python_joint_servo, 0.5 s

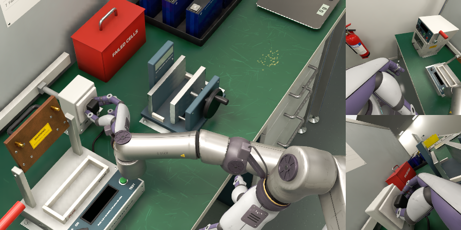R joints -14 82 23 77 -64 -4, 839 -205 923, 96 -15 -24, -15 -99 3, 31, tips 15 28 136, 25 75 137, 5 74 137, -11 28 71. L joints -61 -4 103 -37 93 153, 336 124 1226, 42 -47 -78, -18 -88 44, 106, tips 17 12 136, 28 -115 137, 5 -116 138, -18 -116 134. Camera 200 662 2227, 25 -56 -79, -92 -39 -1
right.servo_j([-0.242, 1.425, 0.407, 1.340, -1.113, -0.078])
right.gripper.move(0.031)
right.move_thumb(0.015, 0.028, 0.136)
right.move_index(0.025, 0.075, 0.137)
right.move_middle(0.005, 0.074, 0.137)
right.move_ring(-0.011, 0.028, 0.071)
left.servo_j([-1.071, -0.061, 1.798, -0.648, 1.622, 2.674])
left.gripper.move(0.106)
left.move_thumb(0.017, 0.012, 0.136)
left.move_index(0.028, -0.115, 0.137)
left.move_middle(0.005, -0.116, 0.138)
left.move_ring(-0.018, -0.116, 0.134)

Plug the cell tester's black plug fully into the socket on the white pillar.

right.servo_j([-0.244, 1.381, 0.511, 1.315, -1.112, -0.021])
right.gripper.move(0.045)
right.move_thumb(0.016, 0.018, 0.137)
right.move_index(0.026, 0.084, 0.137)
right.move_middle(0.005, 0.083, 0.137)
right.move_ring(-0.011, 0.028, 0.076)
